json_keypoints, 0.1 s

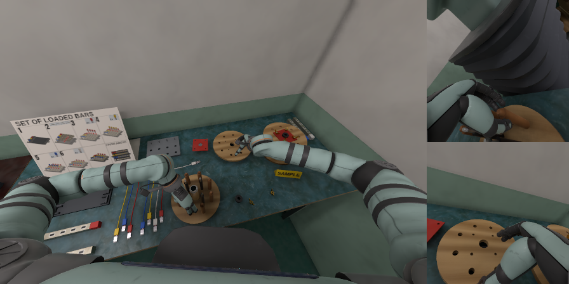R 526 -97 112, 12 42 -90, 97 -26 0, 81, tips 12 -10 103, 20 88 105, 5 89 105. L 232 112 100, -2 0 -100, 55 83 -1, 23, tips 12 -22 105, 21 -57 105, 5 -59 105. Base. Head 3 49. Camera 80 4 663, 65 3 -76, 5 -100 0
{"right": {"points": [512.3, -147.8, 219.3, 477.7, -83.7, 111.5, 574.8, -110.1, 111.6], "thumb": [12.4, -10.1, 103.2], "index": [20.1, 88.4, 104.6], "middle": [5.2, 89.3, 105.0]}, "left": {"points": [234.0, 112.3, 220.4, 243.8, 130.2, 100.2, 220.2, 94.3, 100.7], "thumb": [11.9, -22.4, 104.6], "index": [20.6, -57.2, 105.3], "middle": [4.7, -58.8, 105.3]}, "base": [0.0, 0.0, 0.000], "head": [0.052, 0.848]}

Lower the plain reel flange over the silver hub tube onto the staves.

{"right": {"points": [501.2, -127.5, 189.7, 485.0, -46.0, 89.6, 576.0, -88.9, 90.4], "thumb": [12.5, -10.6, 103.0], "index": [20.5, 88.9, 104.6], "middle": [5.1, 89.6, 104.9]}, "left": {"points": [236.1, 112.7, 267.2, 246.6, 132.1, 147.0, 221.3, 93.1, 147.4], "thumb": [12.8, -19.9, 104.6], "index": [20.5, -58.8, 105.3], "middle": [5.7, -58.7, 105.3]}, "base": [0.2, -0.1, 0.000]}
